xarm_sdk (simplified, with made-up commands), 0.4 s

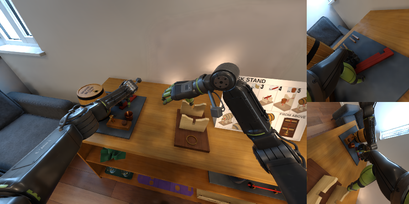R 505 -88 221, 47 -3 -88, 7 100 0, 96, tips 16 -12 123, 21 105 124, 4 106 126, -13 107 122, -28 103 103. L 693 223 29, 9 -4 -99, -45 -89 -1, 53, tips 15 -13 124, 21 -80 125, 4 -81 125, -12 -82 122, -27 -83 109. Base. Head 2 41. Camera 108 3 571, 75 3 -66, 4 -100 0
right.set_servo_cartesian([504.8, -88.1, 220.6, 179.7, 27.8, 176.1])
right.set_gripper_position(850)
right.move_thumb(15.6, -11.7, 122.8)
right.move_index(21.4, 105.4, 124.0)
right.move_middle(3.8, 106.0, 125.5)
right.move_ring(-12.8, 107.1, 121.8)
right.move_little(-28.0, 103.1, 103.0)
left.set_servo_cartesian([693.0, 223.5, 29.1, -179.6, -5.8, -27.0])
left.set_gripper_position(468)
left.move_thumb(15.1, -12.8, 124.1)
left.move_index(20.8, -80.5, 125.4)
left.move_middle(3.8, -81.0, 124.7)
left.move_ring(-12.3, -81.6, 121.7)
left.move_little(-27.0, -83.2, 109.3)
base.move(0.0, 0.0, 0.0)
head.move(2.5, 41.2)

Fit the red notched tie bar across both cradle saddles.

right.set_servo_cartesian([505.0, -87.9, 220.6, 179.8, 27.7, 176.2])
right.move_thumb(15.6, -11.8, 122.7)
right.move_index(21.0, 105.4, 123.7)
right.move_middle(3.8, 106.1, 125.5)
right.move_ring(-12.8, 107.3, 121.7)
right.move_little(-28.7, 104.1, 102.8)
left.set_servo_cartesian([692.5, 222.9, 27.7, -179.8, -5.8, -26.9])
left.set_gripper_position(165)
left.move_thumb(15.1, -31.3, 124.3)
left.move_index(20.7, -63.2, 125.5)
left.move_middle(3.8, -61.1, 125.6)
left.move_ring(-12.3, -61.3, 121.9)
left.move_little(-27.8, -63.2, 109.5)
